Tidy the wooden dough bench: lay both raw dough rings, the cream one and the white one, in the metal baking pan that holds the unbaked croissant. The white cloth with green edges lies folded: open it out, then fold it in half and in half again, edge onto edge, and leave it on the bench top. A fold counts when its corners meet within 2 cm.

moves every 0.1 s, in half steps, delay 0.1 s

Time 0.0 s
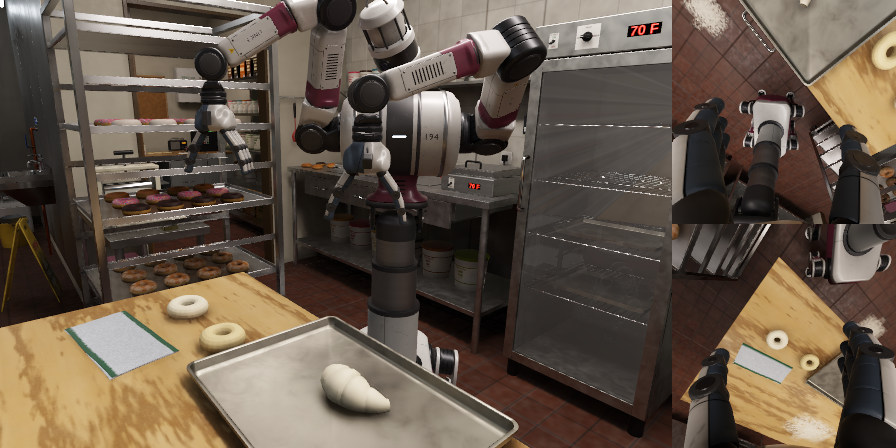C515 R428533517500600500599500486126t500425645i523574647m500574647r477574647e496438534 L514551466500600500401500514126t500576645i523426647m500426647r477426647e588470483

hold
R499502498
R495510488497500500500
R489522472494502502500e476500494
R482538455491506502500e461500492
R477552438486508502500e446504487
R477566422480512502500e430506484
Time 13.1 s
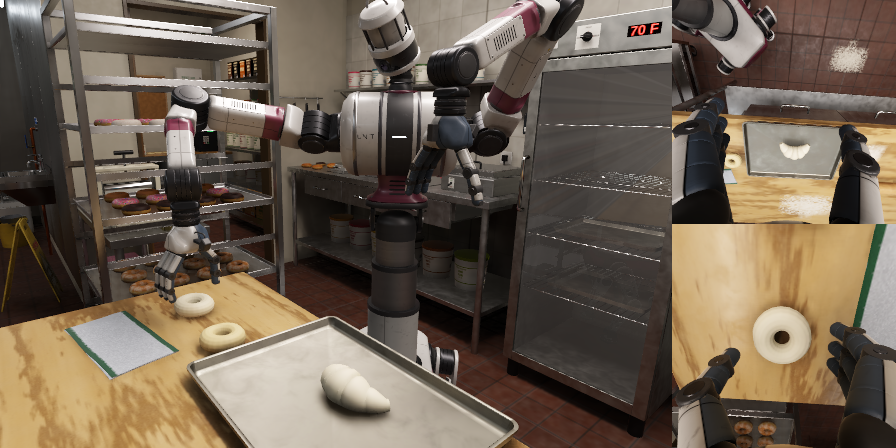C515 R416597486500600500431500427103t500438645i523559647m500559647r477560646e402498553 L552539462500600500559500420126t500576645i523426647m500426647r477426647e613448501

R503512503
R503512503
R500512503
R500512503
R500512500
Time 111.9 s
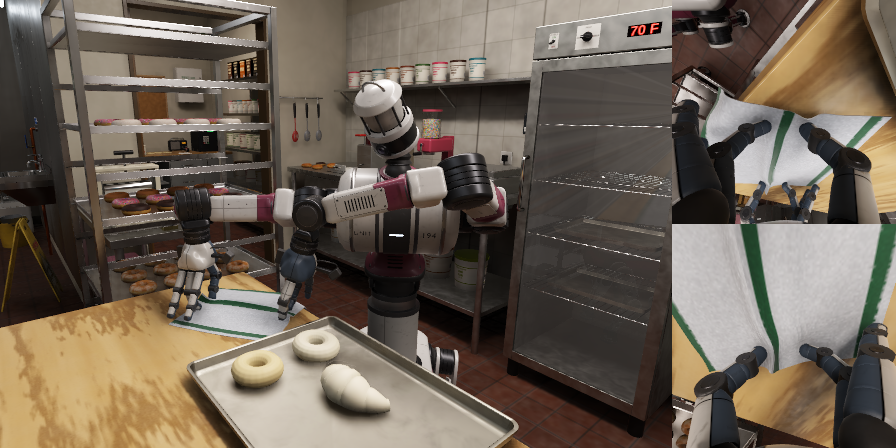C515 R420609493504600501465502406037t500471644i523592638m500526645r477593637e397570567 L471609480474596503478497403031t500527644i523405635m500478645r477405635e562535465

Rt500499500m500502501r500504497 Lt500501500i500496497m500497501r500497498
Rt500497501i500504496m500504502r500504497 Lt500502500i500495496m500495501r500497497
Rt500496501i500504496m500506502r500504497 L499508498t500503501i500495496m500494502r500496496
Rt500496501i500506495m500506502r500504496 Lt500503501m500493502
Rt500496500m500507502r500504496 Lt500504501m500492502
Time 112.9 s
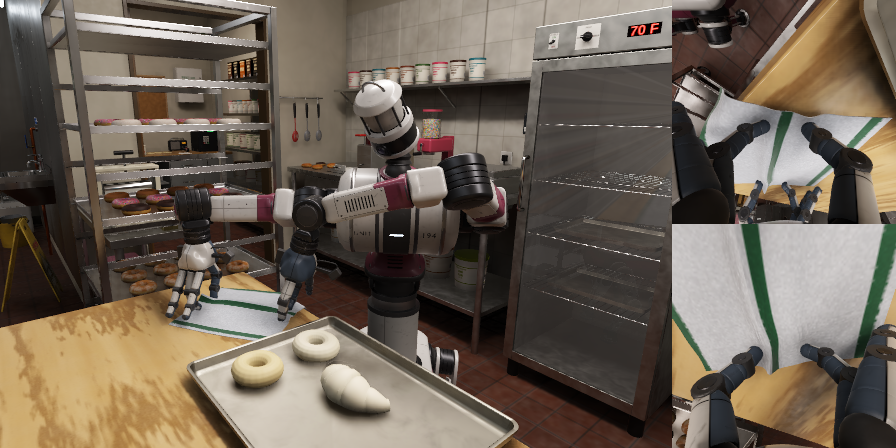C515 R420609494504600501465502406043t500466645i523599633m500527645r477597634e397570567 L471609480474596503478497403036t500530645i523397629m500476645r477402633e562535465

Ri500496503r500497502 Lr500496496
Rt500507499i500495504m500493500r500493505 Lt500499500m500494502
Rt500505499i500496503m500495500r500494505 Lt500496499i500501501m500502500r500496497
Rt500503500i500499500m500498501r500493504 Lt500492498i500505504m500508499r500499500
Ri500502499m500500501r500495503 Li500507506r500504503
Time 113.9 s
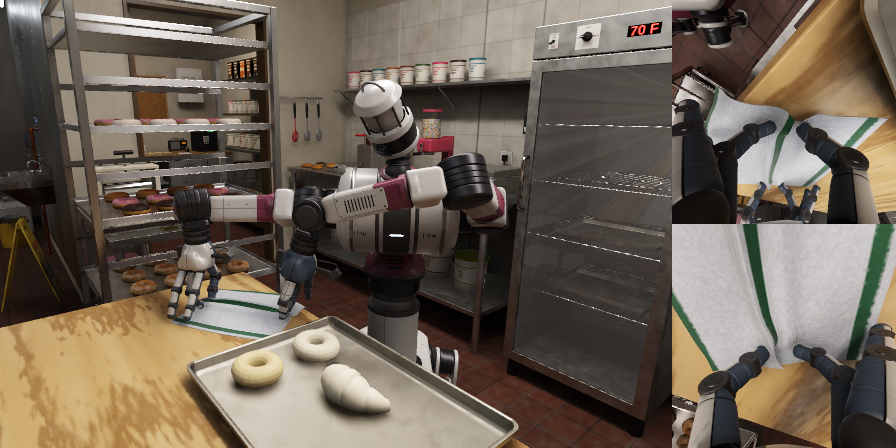C515 R420609493504600501465503406026t500475644i523596635m500518645r477592637e397570567 L471609480474596503478497403022t500523644i523407637m500483644r477409639e562535465

Ri500504497 Li500496497r500493495
Rr500504497 Lt500500501i500498498m500497502r500493494
Rr500503498 Li500498498r500494495
Ri500502498 Lt500499500i500498498r500495496
Ri500503498m500503502r500502499 Lr500496497
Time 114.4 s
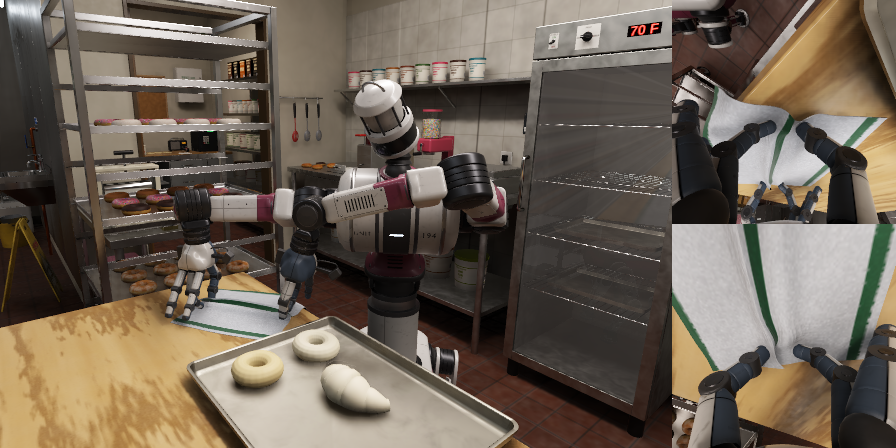C515 R420609494504600501465503406026t500475644i523599633m500518645r477599632e397570567 L471609480474596503478497403022t500523644i523405635m500484645r477405636e562535465

Ri500503497m500504502r500501499 Lt500500501i500496497m500496501r500496497
R499506498i500504496m500503502r500503497 L498508501t500499501i500494495m500496502r500496496
Rt500503500i500501499m500498501r500502498 Lm500495502r500496496
R500508500t500506499i500494505m500494499r500499501 Lm500495502
Ri500494505m500494499r500495504 Lt500499500m500494502r500498498
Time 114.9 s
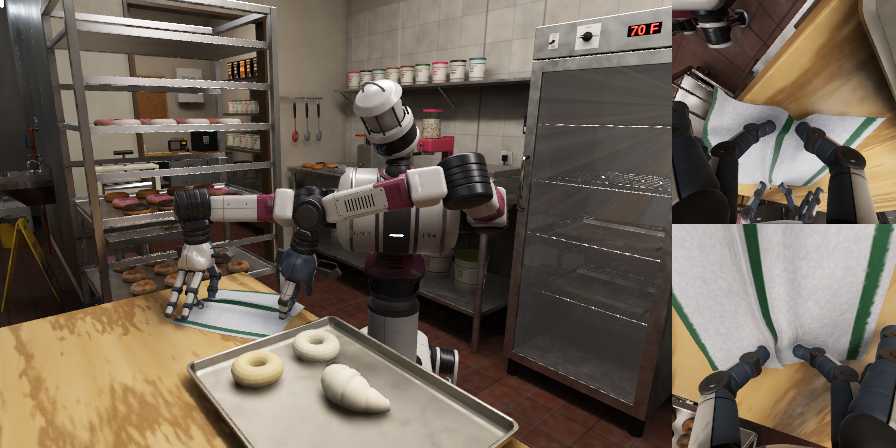C515 R420609493504600501465503406022t500476644i523600631m500516645r477599633e397570567 L471609480474596503478497403022t500522645i523398630m500483645r477402633e562534465

Rt500506499i500494505m500494499r500493505 L500508503m500498501r500495496
R499506498t500505499i500494505r500493505 Lt500495498i500502502m500504499r500497497
Rt500505499i500493505m500497500r500494504 Lt500493498i500506505m500508498r500501500
R499506498i500493505r500493504 Lr500505504
Rt500504500m500498500 Li500506505r500505504
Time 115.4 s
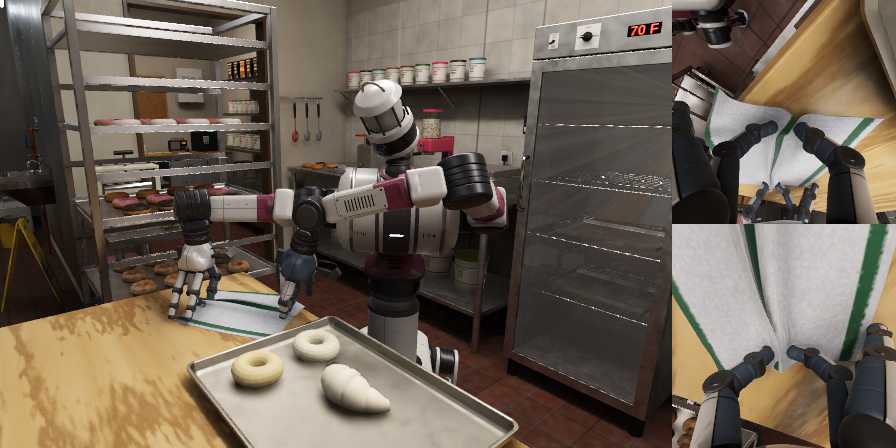C515 R420610494504600502465503406011t500481643i523590639m500510643r477589640e397570567 L471609480474596503478497403013t500519644i523402633m500488644r477406636e562534465

Ri500495503m500498500r500494503 Lt500495499i500506505m500504499r500504503
Ri500497502m500498500r500494503 Lt500495499i500507505r500503502
R499508498t500503499i500497501m500498500r500494503 L498508501i500507505
Rt500503499i500498501m500498500r500494503 Lt500496500i500507504m500502500r500502501
Ri500498501m500498500 Li500507504r500502501
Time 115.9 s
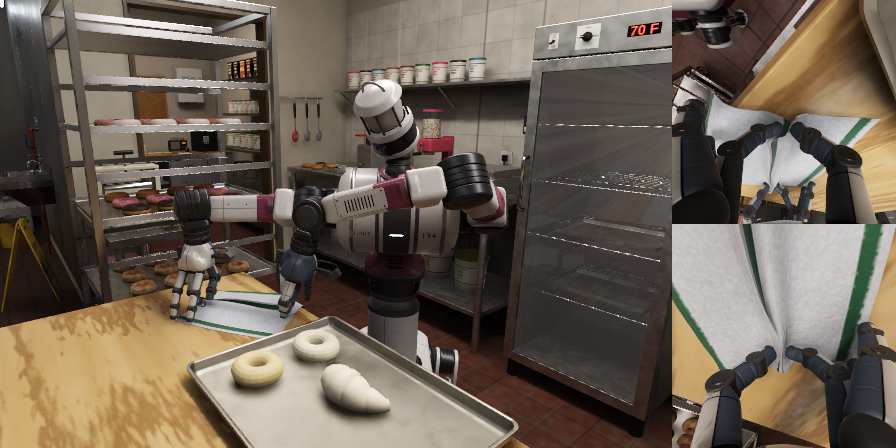C515 R420610494504600502465503406007t500483643i523585642m500508643r477584642e397570567 L471610480474596503478497403007t500516643i523410639m500491643r477411640e562535465

Rt500503500i500496502r500494503 Lt500496500m500502500r500503502
R500506500 Li500506503r500504502
Rm500498500 Lm500501500r500503501
Rt500503500i500497501 Lt500498500i500502501m500499501r500500499
Lt500499500i500498499m500498501r500500499
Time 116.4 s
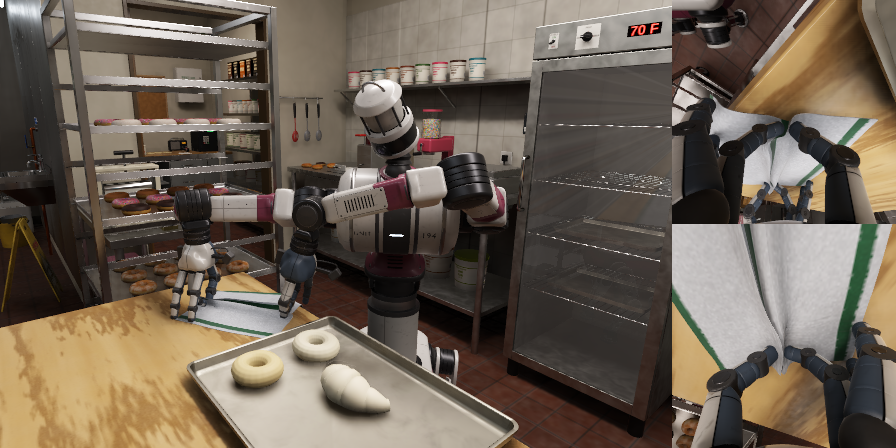C515 R420610493504600501465502406004t500485643i523582644m500507643r477582643e397570567 L471609480474596502478496403004t500515643i523419644m500493644r477416642e562534465

Rr500496502 Li500494497m500497502r500497498
Rt500501500i500500499m500500501r500498501 Lt500500501i500491495r500495497
Ri500503498m500501501r500501499 Li500491494m500497501r500492496
Rt500504499i500507497m500496499r500505497 Lt500496499i500492494m500502499r500492495
Rt500511496i500507497m500484493 Lt500489496i500496497m500514493r500497498
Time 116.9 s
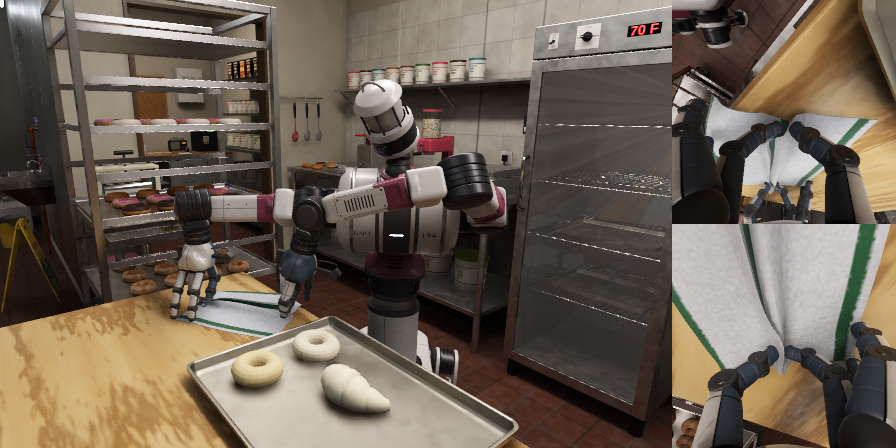C515 R421610494504600501465503406004t500486643i523581643m500507644r477583643e397570567 L471609480474596502478496403006t500515644i523410638m500491645r477408638e562534465

Rt500519492i500502499m500474485r500501500 Lt500481492i500502502m500525486r500501500
Rt500519491i500496502m500473484r500496502 Lt500479490i500506504m500526484r500506504
Rt500519491i500495503r500494503 Li500507504r500507504
Rt500519491i500494503r500494503 Li500507504r500507504
Li500507504r500507504
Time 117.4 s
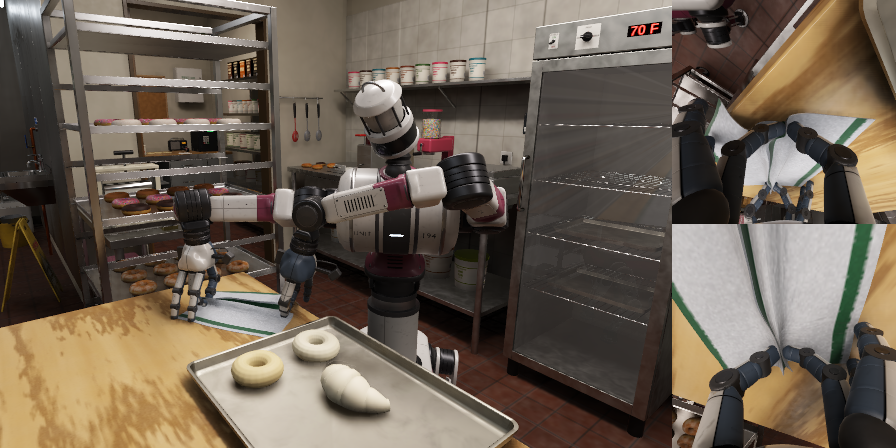C515 R421610494504600502465503406000t500487643i523583643m500505643r477582643e397570567 L471609480474596503478497403000t500512643i523413640m500495643r477412640e562535465

Rr500496502 Li500507504m500526484r500507504
Ri500497501m500473483 Li500506503r500507503
Lr500505502
hold
Ri500498501
Li500501500
R498502501 L500502503502502499500
R498494501 L501496504503502500500
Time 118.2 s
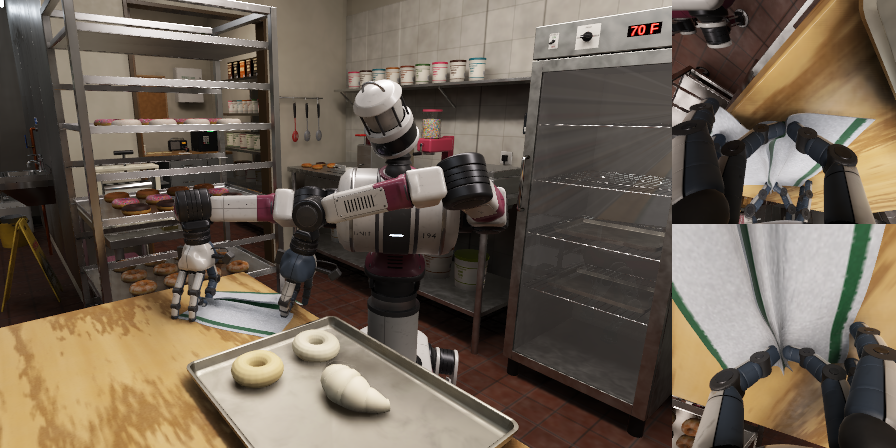C515 R420610494504600501465503406000t500488643i523579644m500506644r477581644e397570567 L471609480474596503478497403000t500512643i523422645m500495643r477422644e562535465

R501480504499498498500 L501482507503502500500
R501466507497498500500r500498501 L504466507504504502500t500484493i500501501m500521489r500502501
R502458511496498498500 L505456509504504502500t500490496i500502501m500512494r500503502
R503452513496498498500 L505452512505504503500t500492497m500509496r500502501
R504450520497498500500 L507450517504504502500i500501500
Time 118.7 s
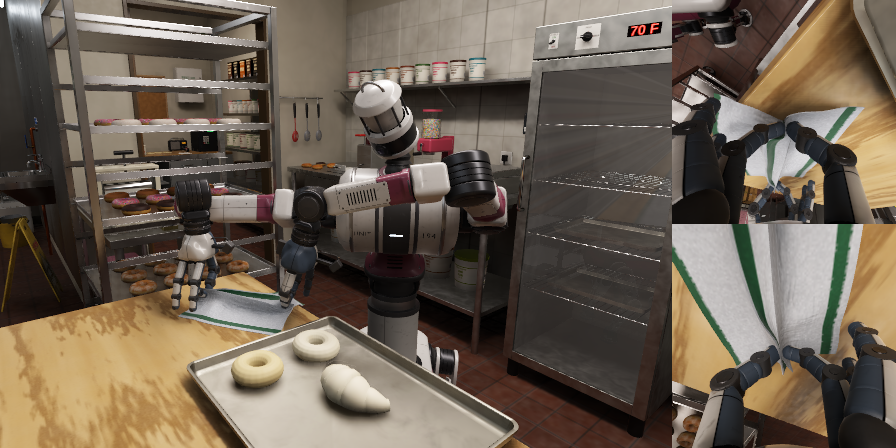C515 R421602495505600499467500406000t500488643i523578645m500506644r477578645e397570568 L471602482473596506475499403000t500512643i523423646m500494644r477423646e565532464

R507448526499496498500 L508450525i500499500r500499500
R511448530497496497500 L511448530m500510496
R512448535497496497500e499494511 L513448533
R513450536499494496500t500519490e503476521 L515448538e507480508
R515450538500494497500e505464527 L515448538e512470511
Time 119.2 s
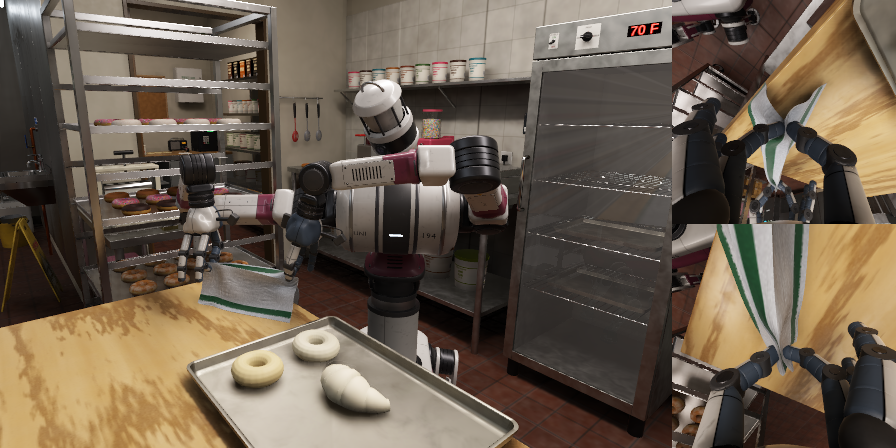C515 R423589502506600496469498405000t500488643i523578645m500506644r477578645e397571570 L474589488472596508473500404000t500512644i523422645m500494644r477422646e567525467

R512454535500496497500e508462530 L512454535r500500499e510468515
R511456530500496497500e508464527 L511458530e509472513
R507466523499496498500e507472523 L508468525e506482510
R506478516499498498500e505484514 L506480516e504488505
R502490506e502492506 L502490506e504496502
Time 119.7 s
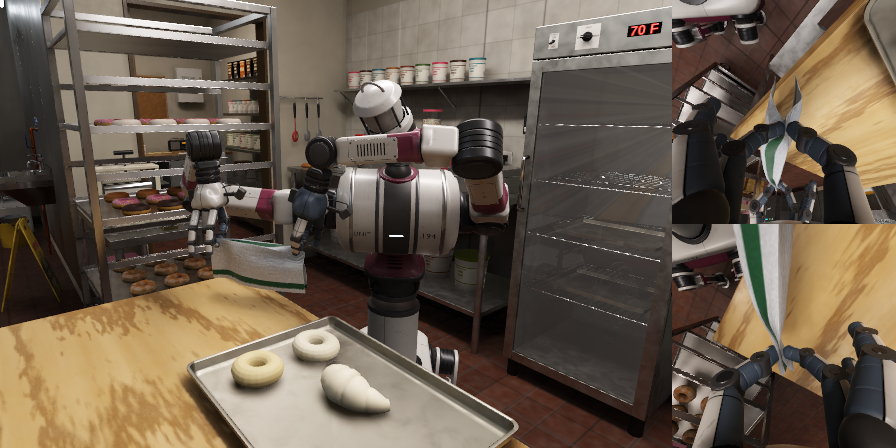C515 R426577511509600495473497404000t500488643i523578645m500506644r477578645e399562577 L477577497472596508473500404000t500512644i523423646m500494644r477423645e569519470

Re501496502 Le503500500
L500500500
hold
hold
hold
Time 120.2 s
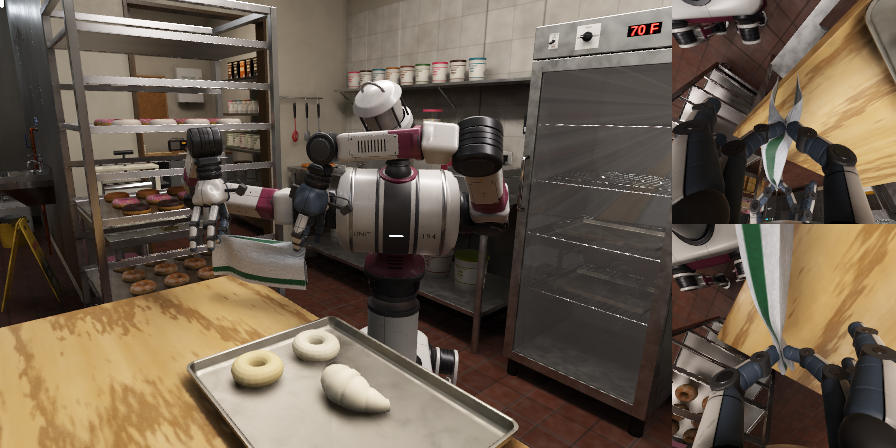C515 R426576512509599495474498404000t500488643i523578645m500506644r477578645e400561578 L477576498472596508473500404000t500512644i523423646m500494644r477423645e570518471

L500502500501500502500
hold
hold
hold
hold
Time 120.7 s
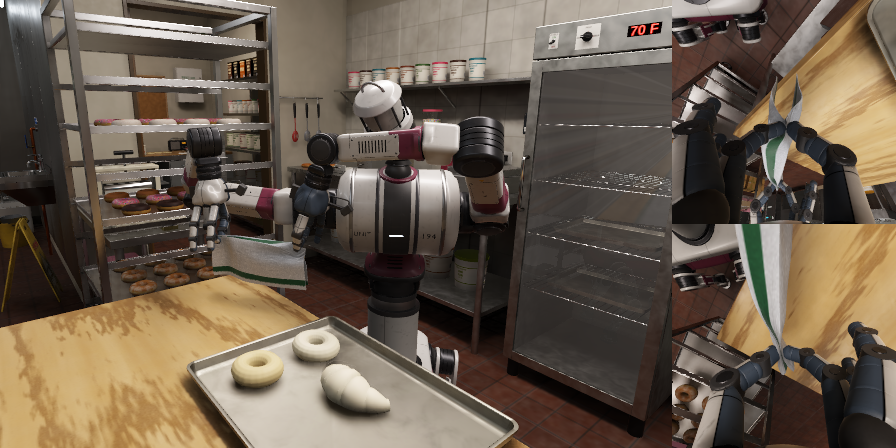C515 R426576512509599495474498404000t500488643i523578645m500506644r477578645e400561578 L477576498472596508473501404000t500512644i523423646m500494644r477423645e570518470

hold
hold
hold
hold
hold
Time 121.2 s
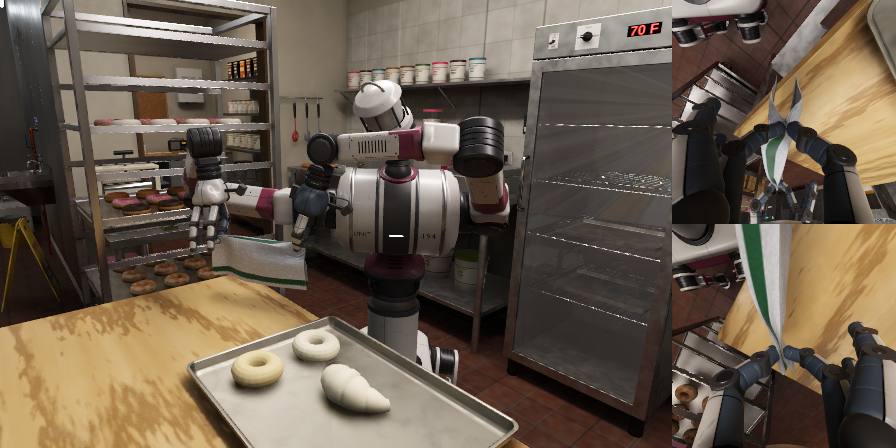C515 R426576512509599495474498404000t500488643i523578645m500506644r477578645e400561578 L477576498472596508473501404000t500512644i523423646m500494644r477423645e570518470

hold
hold
hold
hold
hold
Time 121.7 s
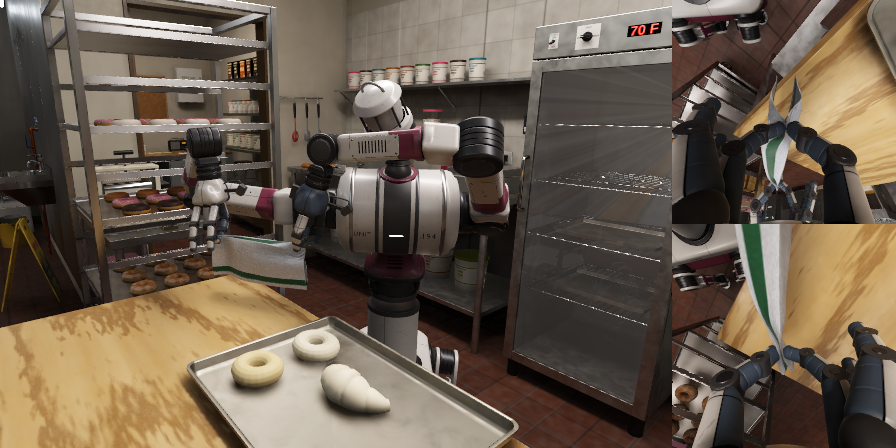C515 R426576512509599495474498404000t500488643i523578645m500506644r477578645e400561578 L477576498472596508473501404000t500512644i523423646m500494644r477423645e570518470

hold
hold
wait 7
R497506500 L499504498
R495512497 L496510495
R492520494 L491522492501500502500
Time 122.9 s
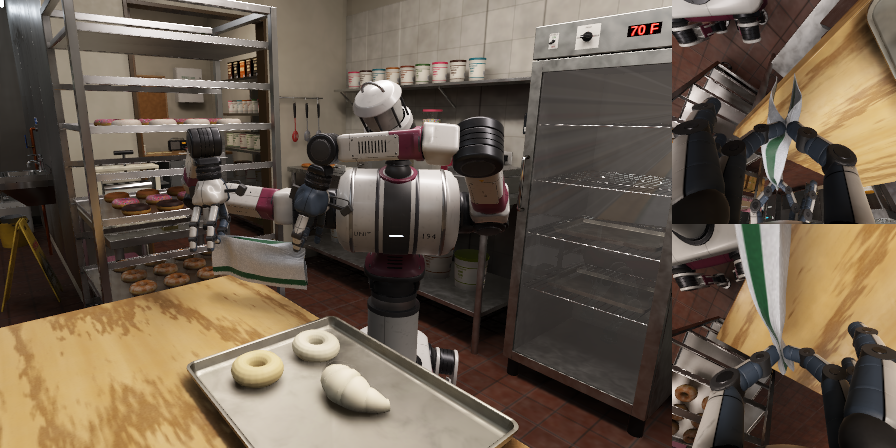C515 R426576512509599495474498404000t500488643i523578645m500506644r477578645e400561579 L477576498472596508473501404000t500512644i523423646m500494644r477423645e570518470

R488530489501498502500 L486530491501500504500
R484538485 L484536485
R483540480501500502500 L484542482501498504500
R485540476501500504500 L485542476
R486540469 L486540469
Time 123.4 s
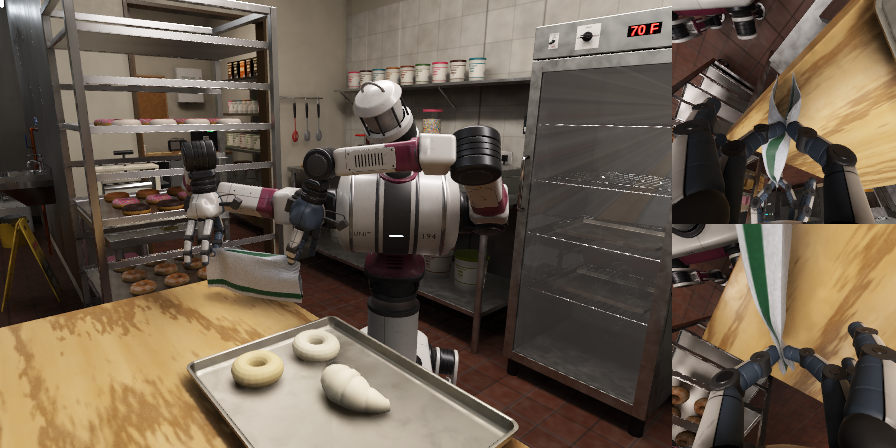C515 R422586508508600496474499403000t500488643i523578645m500506644r477578645e400561580 L473586494469595509474501403000t500512644i523423646m500494644r477423645e568524467

R488538462501500504500 L488538462
R488536460502500506500 L488538460498500501500
R490534455502500506500 L489534457
R490532453501500504500 L488532452
R489530451501500504500 L489532451
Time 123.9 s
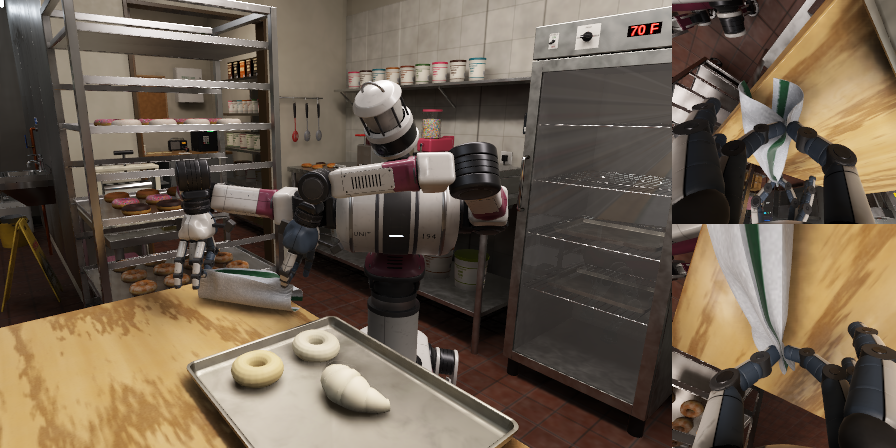C515 R419595499504600499475500403000t500488643i523578645m500506644r477578645e398561573 L470595485468594509474500403000t500512644i523423646m500494644r477423645e566530464

R489530451501500504500 L489530451
R490530453501500504500 L490528453
R490526455501500504500 L490526455
R490522458 L490524458
R491520463 L491520463
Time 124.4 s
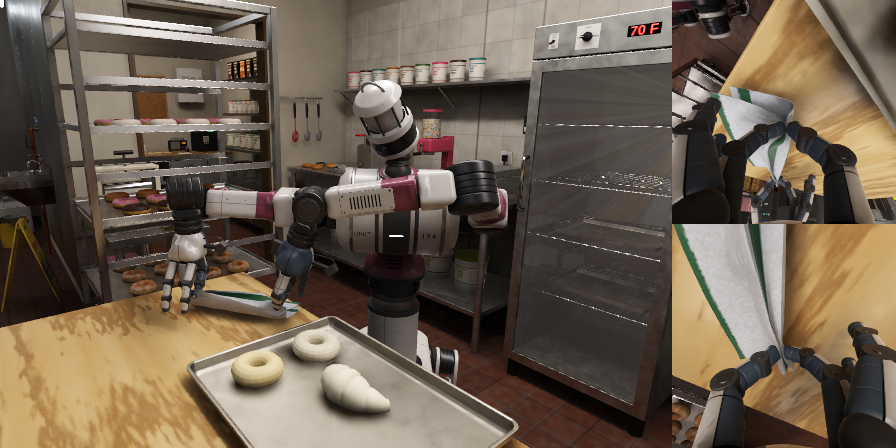C515 R417602486501600501475501403000t500488643i523578645m500506644r477578645e396563560 L467603473468594509474501403000t500512644i523423646m500494644r477423645e565538462

R494518468498500501500 L491516468
R496514474 L493514474
R495508483 L497512481t500490496m500512494
R498506489 L498508489t500488495m500515492
R499502496 Lt500491497m500510496r500500501
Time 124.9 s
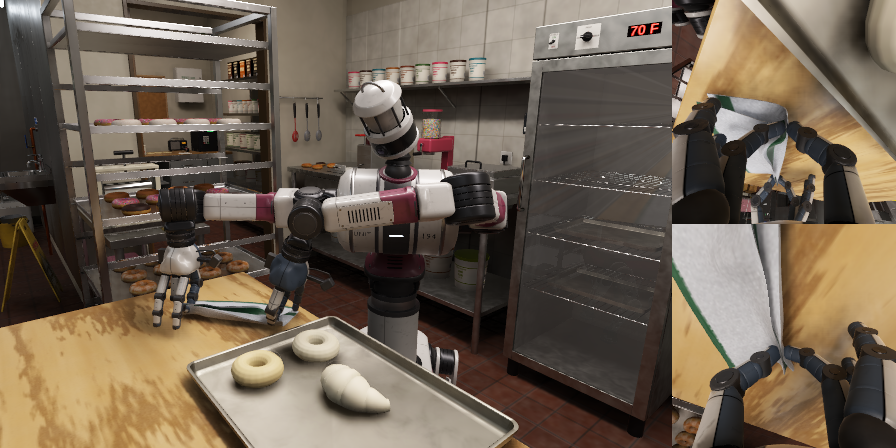C515 R415607478500600500474500403000t500488643i523578645m500506644r477578645e395565553 L466607465468594509474500403000t500512644i523423646m500494644r477423645e563543461

R499500498 L499500498
Lm500511495
Lt500491496r500501500
Lm500512495
R500500500t500518492i500502499m500476486r500502499 Lt500492497i500497499m500510496r500497498
R500500497t500509496i500511494m500488494r500512494 L500500497t500497499i500488493m500503499r500487493
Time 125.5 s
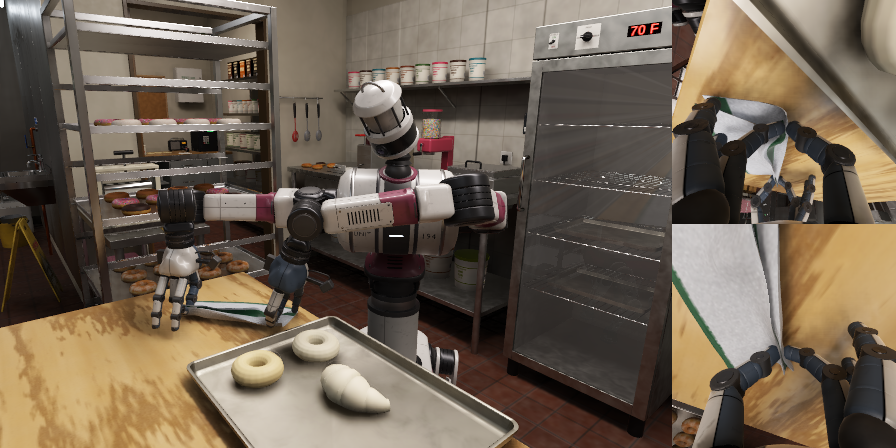C515 R415607477500600500474500403000t500488643i523578645m500506644r477578645e395565553 L465607464468594509474500403000t500512644i523422646m500494644r477423645e563543461

R498500494t500497501i500514492m500506501r500519488 L499500493t500505500i500484491m500492501r500478487
R498500494t500493502i500518489m500512503r500518488 L499500493t500507501i500481487m500489502r500482489
R498500494t500489502i500516489m500516503r500513491 L498500494t500510501m500486502r500487491
R500500494m500512502r500507495 L499500496i500490492r500493494
R500500494t500492501i500506495m500508501r500505496 L499500496t500508500m500492500
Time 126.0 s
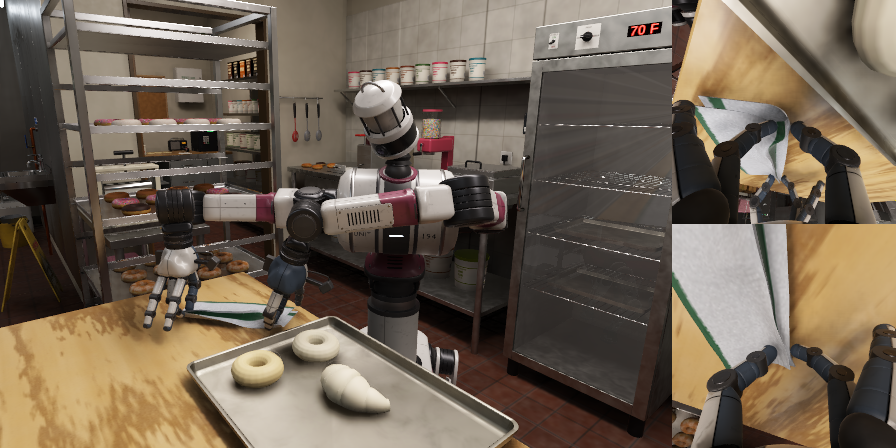C515 R414607476500600500474500403022t500480645i523601631m500519647r477600631e395565551 L465607463468594509474500403021t500520645i523400632m500481646r477399631e563544461

R498500494i500502498m500504500 L498500494m500496500
R498500494t500495500m500505500 L498500494t500506500m500495500
R498500494 L498500494
R499494493 L502494493m500497500
R499484493 L506482492t500502500
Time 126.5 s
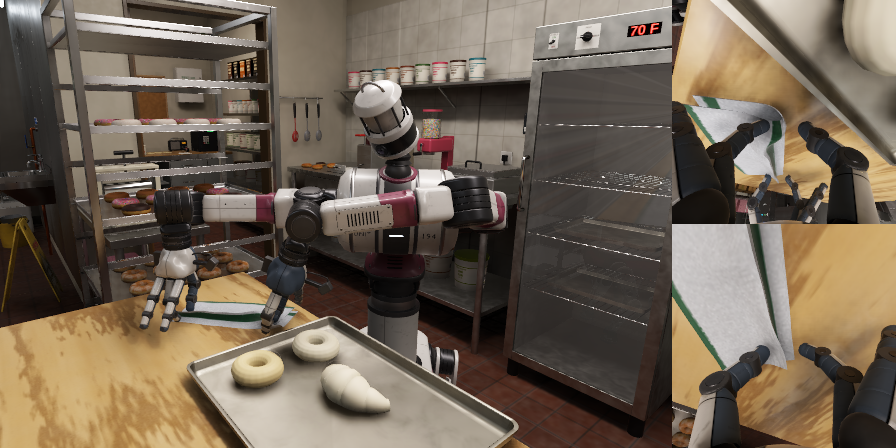C515 R414607474500600500475500403034t500474645i523602629m500525647r477602629e395566550 L465607461468594509474500403033t500526645i523397629m500475646r477399631e562544461

R499470493t500499500 L512470489
R498460494 L516460491
R500462497 L514464498
R503478503 L509478508
R505486509 L509488519
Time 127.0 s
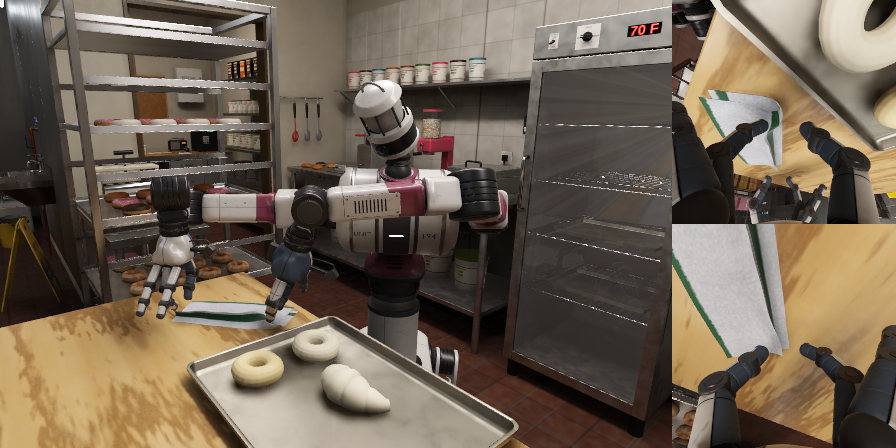C515 R414599473500600500474500403035t500473645i523602629m500526647r477602629e396565547 L468599460468594509474500403035t500528645i523397629m500474646r477399631e565540461

R508486515 L511488530500498500500
R512480519 L513488545497496500500
R512478519 L512492556493494501500
R510482518 L510498557493494501500
R508488512 L506504553493492501500
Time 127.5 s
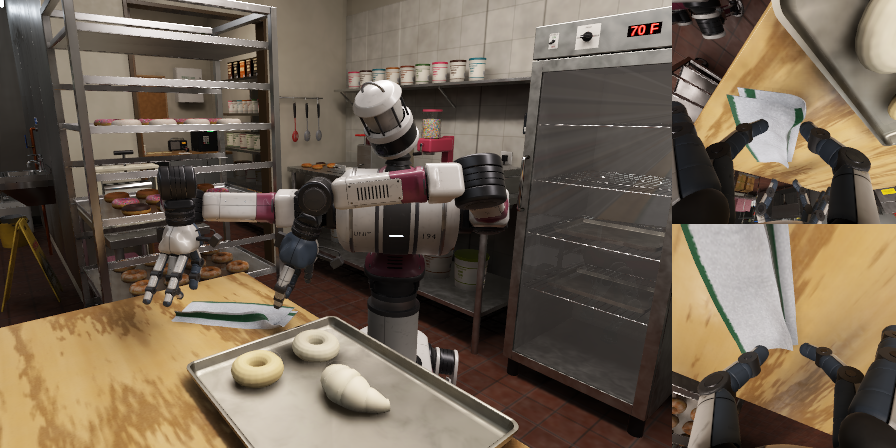C515 R416594478500600500474500403036t500473645i523602629m500526647r477602629e395564549 L471597472467594503478496403036t500528645i523397629m500474646r477399631e569532462

R505494506 L506508543493492501500
L502506530494494502500
L502504517
L501502507500500500500
hold
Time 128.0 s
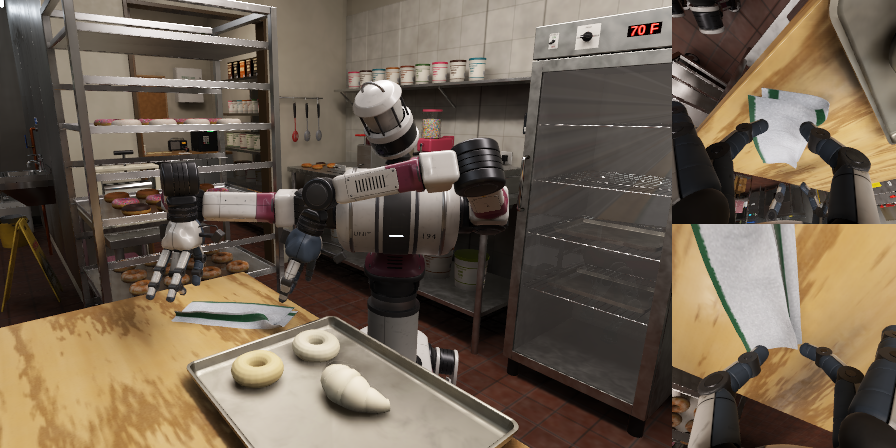C515 R417593479500600500474500403036t500473645i523602629m500526647r477602629e395564550 L472598479466594498482492402036t500528645i523397629m500474646r477399631e568528465

hold
L501500507502500499500
L502502517504498499500
L504506531509498498500
L506508543511498498500
L506512553514498498500
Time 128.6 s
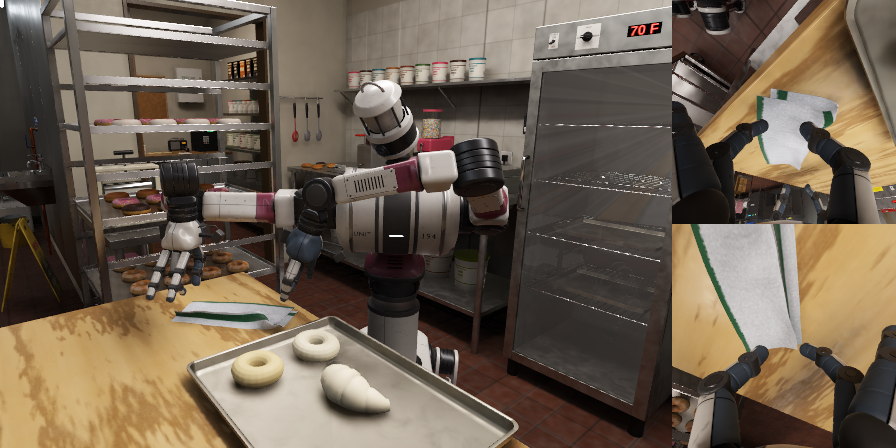C515 R417593479500600500474500403036t500473645i523602629m500526647r477602629e395564550 L472598482467594501483495402036t500528645i523397629m500474646r477399631e567528465

L506514556516496497500
L506520546513498497500e491504502
L505522533510498499500
L503524519
L502526509503500500500
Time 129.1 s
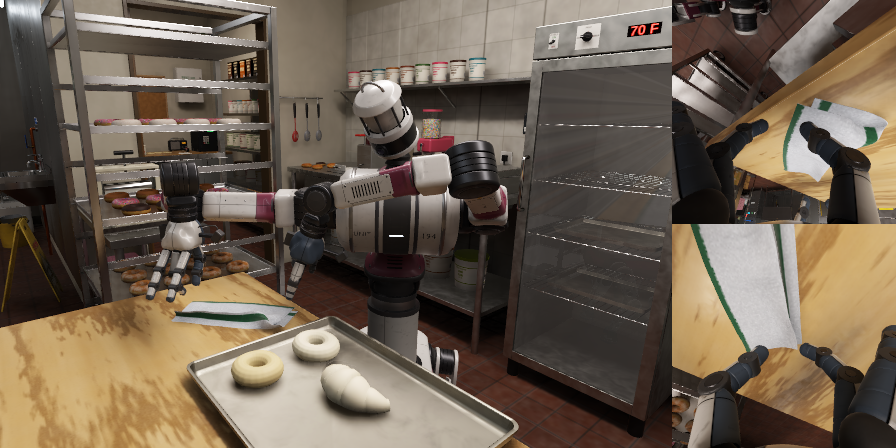C515 R417593479500600500474500403036t500473645i523602629m500526647r477602629e395564550 L474603495469594511486507401036t500528645i523397629m500474646r477399631e565529465

L500520503
L500514500
R500498500
hold
hold
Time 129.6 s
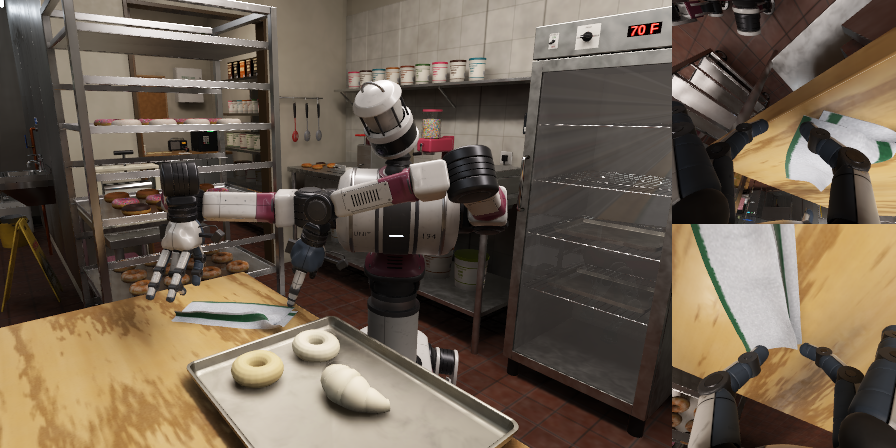C515 R417593479500600500474500403036t500473645i523602629m500526647r477602629e395564549 L474607496469594512486508401036t500528645i523397629m500474646r477399631e565531465

hold
L500502503
L501504507
L501502507
hold
hold
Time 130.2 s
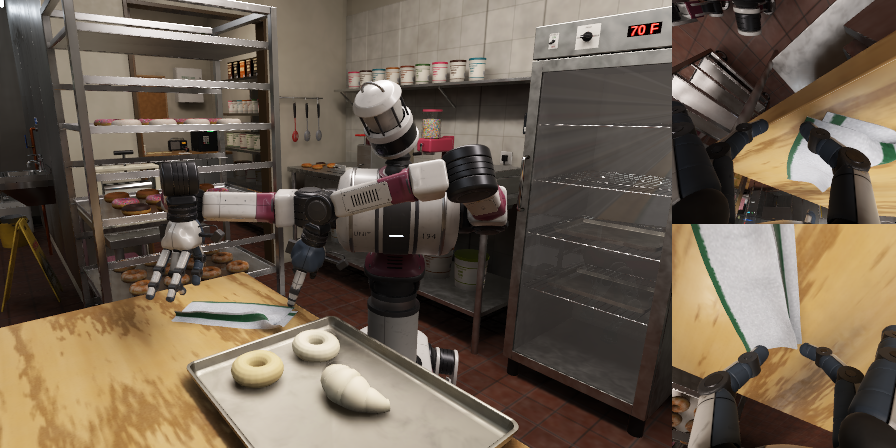C515 R417593479500600500474500403036t500473645i523602629m500526647r477602629e395564549 L474608497469594512486508401036t500528645i523397629m500474646r477399631e564531465

L500502500
L500504500
L500504500
L502502499
L502502493
L502502490
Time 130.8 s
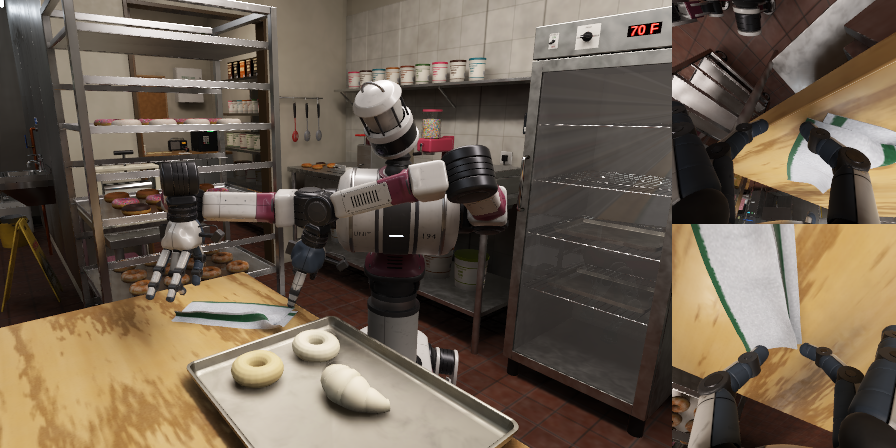C515 R417593479500600500474500403036t500473645i523602629m500526647r477602629e395564549 L474608497469594512486508401036t500528645i523397629m500474646r477399631e564531465

L504502489
L504502489
L502502487
L502502487
L504502486
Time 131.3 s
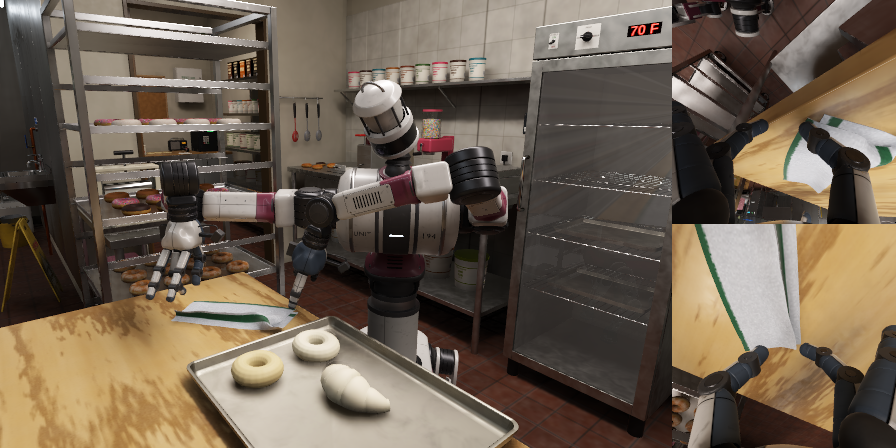C515 R417593479500600500474500403036t500473645i523602629m500526647r477602629e395564549 L475608494469594512485508401034t500527645i523397629m500474646r477399631e566532464

L504502489t500502500
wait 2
Lt500503501
hold
L500500500t500506501m500498500
L499496498
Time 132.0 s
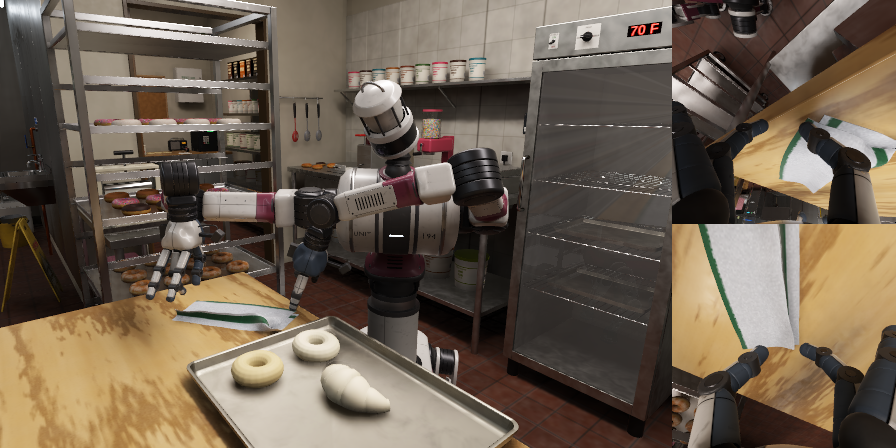C515 R417593479500600500474500403036t500473645i523602629m500526647r477602629e395564549 L475608492469594512486508401036t500527645i523397629m500474646r477399631e567532463

L499492496t500506501
L496484493t500502500
L497478487498502501500t500503500m500495500
L493478477497504500500t500511500m500487500
L492482467494506500500t500514500m500484500
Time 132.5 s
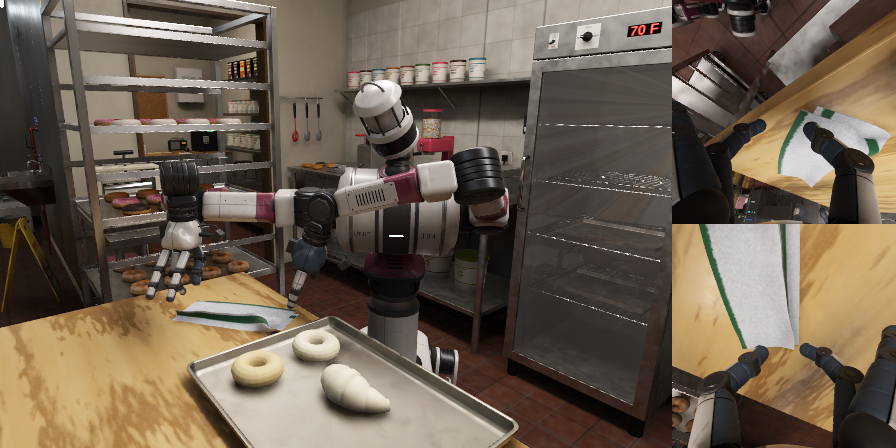C515 R417593479500600500474500403036t500473645i523602629m500526647r477602629e395564549 L474604489469594511484507401048t500534645i523397629m500468647r477399631e568532463

L487486458493508501500
L486490454491510502500
L486494454491510502500
L487498458491508502500
L491506468493506501500
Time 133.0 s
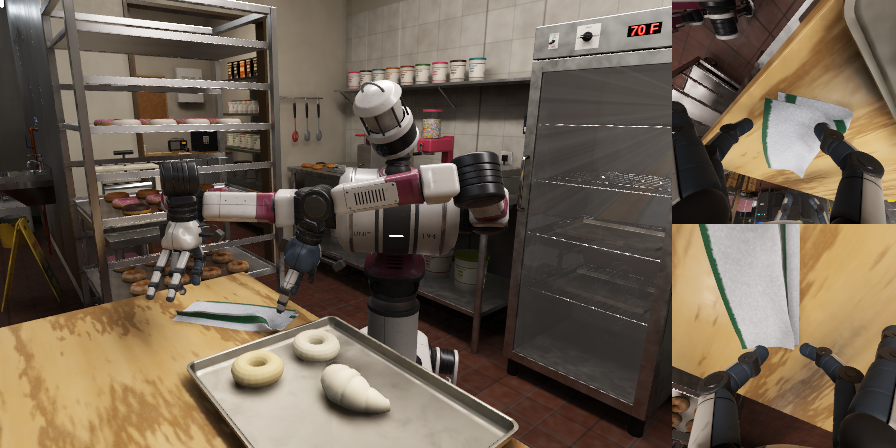C515 R417593479500600500474500403036t500473645i523602629m500526647r477602629e395564549 L471602479468595508477500403071t500545645i523397629m500456647r477399631e567533462

L494514478
L498520489497502500500
L499520496
L500514500
L500510500
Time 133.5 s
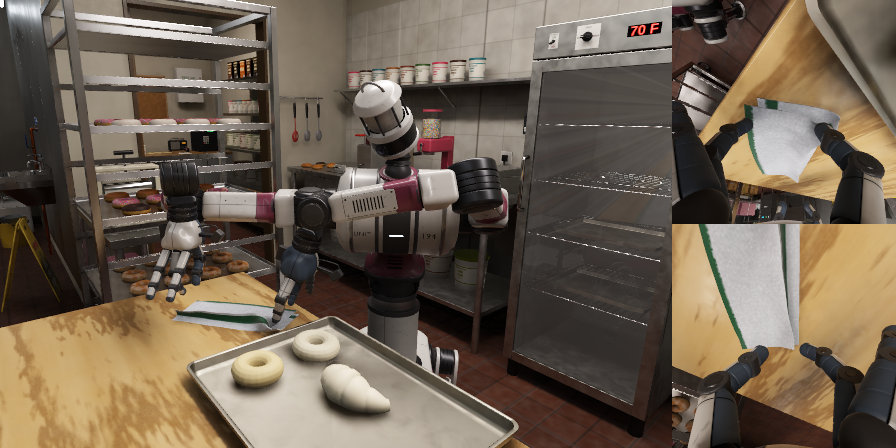C515 R417593479500600500474500403036t500473645i523602629m500526647r477602629e395564549 L470606475469595506474497403072t500546645i523397629m500456646r477399631e566536462

hold
hold
hold
L501502502
L501508502498500501500
L501508502
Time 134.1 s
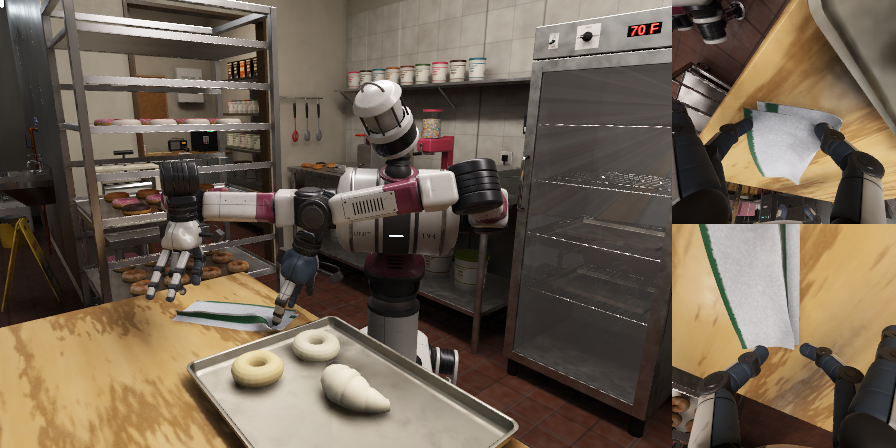C515 R417593479500600500474500403036t500473645i523602629m500526647r477602629e395564549 L470607475468595506474497403072t500546645i523397629m500456646r477399631e566537462

hold
L500504500
hold
L500504500
hold
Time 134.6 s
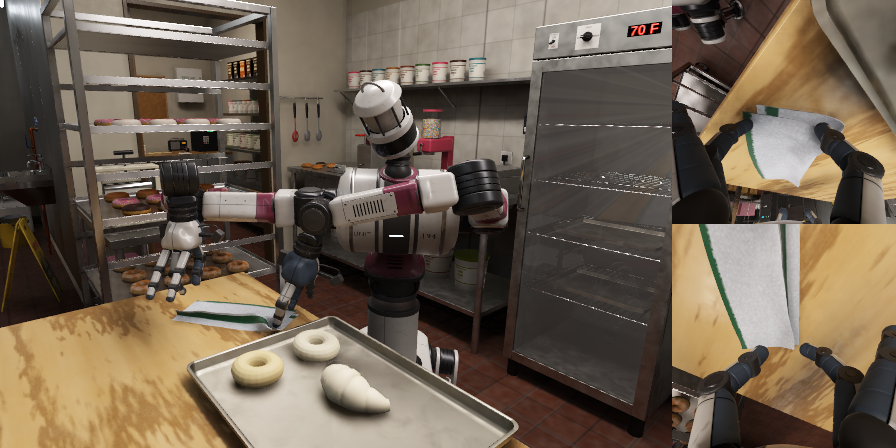C515 R417593479500600500474500403036t500473645i523602629m500526647r477602629e395564549 L470609475468595505474496403072t500546645i523397629m500456646r477399631e566537461

L500502500500502500500t500498500m500503500
L500504497498506501500t500494500i500502502m500509500r500500499
L502504493498508501500t500499500i500501500m500502500r500498498
L502504493499508498500t500493499i500501501m500512499r500499499
L502504493499508498500t500497500i500499499m500503501r500496497
L502504493497510500500t500495500i500498498m500507500r500497497
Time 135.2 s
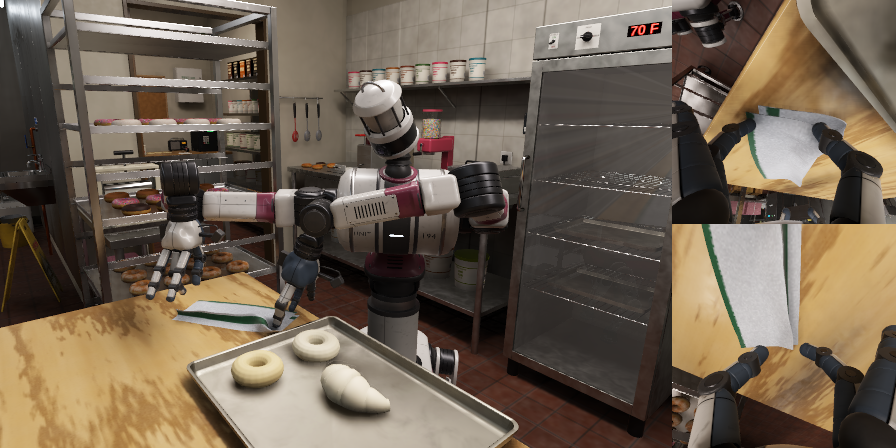C515 R417593479500600500474500403036t500473645i523602629m500526647r477602629e395564549 L471609474468595507470496405064t500542645i523400631m500460646r477401632e567538461

L502504490498510501500t500487498i500501501m500519497r500501500
L501506492498512501500t500481496i500505504m500528493r500506505
L500504494t500485497i500507505m500521495r500506505
L500500497499504498500t500490499i500507506m500509499r500506505
Li500507505m500500502r500506505
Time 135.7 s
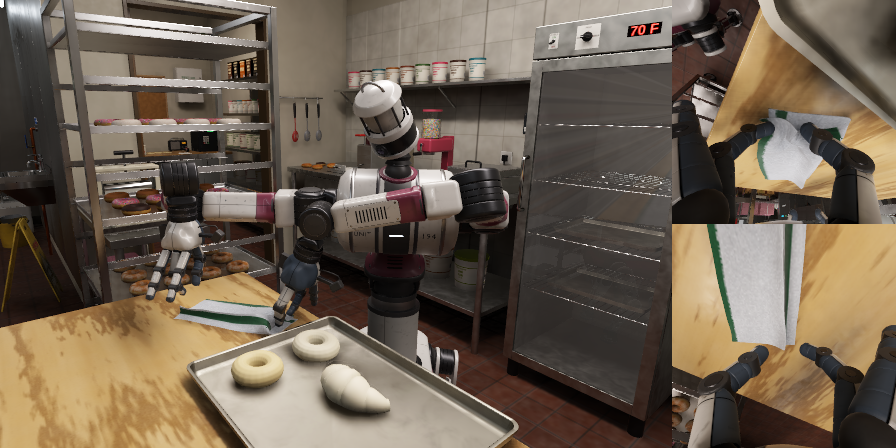C515 R417593478500600500474500403036t500473645i523602629m500526647r477602629e395564549 L471609472468594509461495408020t500525642i523406636m500486641r477404635e567541460

Lt500498501i500507504m500497503r500507505
Li500504503m500497503
Lt500500501i500501501m500497502r500500499
Li500499499m500497502
L500502500t500500501i500494496r500497498
